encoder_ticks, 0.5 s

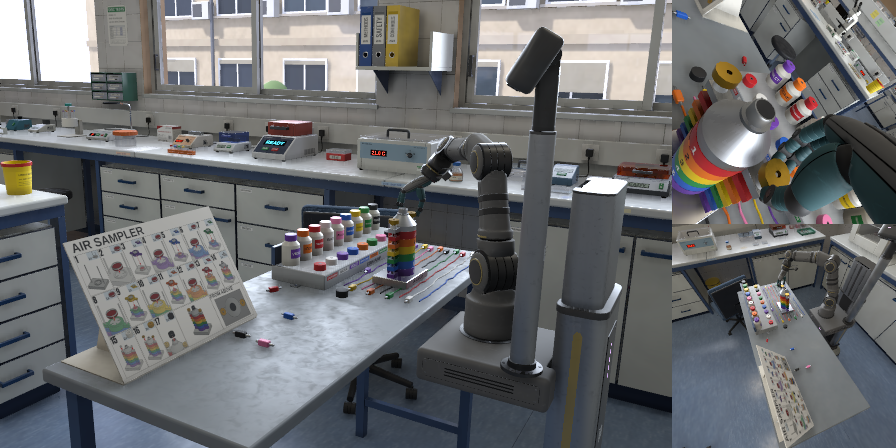R joints 43 7 -8 92 38 75 -83, 389 -235 194, -1 0 -100, 91 41 -1, 21, tips 11 22 104, 19 56 105, 4 55 105. Torso joints 436. Base. Camera -365 1462 606, 50 -83 -24, -86 -52 1
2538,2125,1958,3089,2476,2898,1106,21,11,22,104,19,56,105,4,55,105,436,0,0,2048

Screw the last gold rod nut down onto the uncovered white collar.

2538,1930,2117,3301,2030,2542,2092,6,16,46,96,17,40,100,4,48,103,436,0,0,2048
